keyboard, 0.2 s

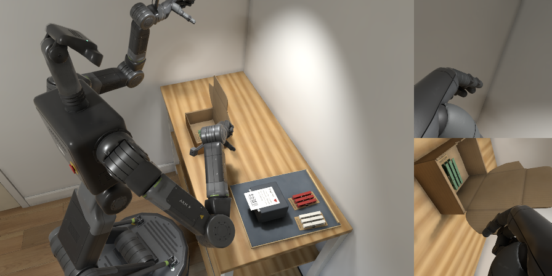R 78 867 820, 56 81 17, -29 0 96, 44, tips 15 6 124, 15 87 126, 6 43 74, -10 40 66, -21 40 59. L -66 497 1198, 88 43 19, 4 34 -94, 96, tips 15 12 123, 21 -106 124, 4 -106 125, -13 -107 122, -28 -104 102. Base. Camera 1048, -1 72 70, 100 1 0

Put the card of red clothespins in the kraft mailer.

R> d34 f6 s31 i1 l1
